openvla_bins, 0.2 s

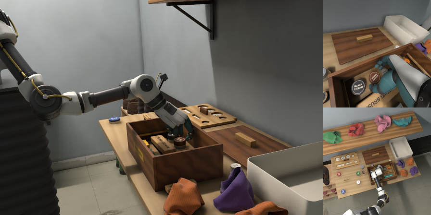R 63 93 1134, 14 77 62, 86 22 -46, 54, tips 15 13 125, 24 81 125, 6 82 125, -10 40 65, -22 39 59. Base. Camera 476, -6 -96 -27

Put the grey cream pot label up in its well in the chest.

126 99 120 128 128 128 142 128 128 128 128 128 128 128 128 128 128 128 128 128 128 128 128 128 128
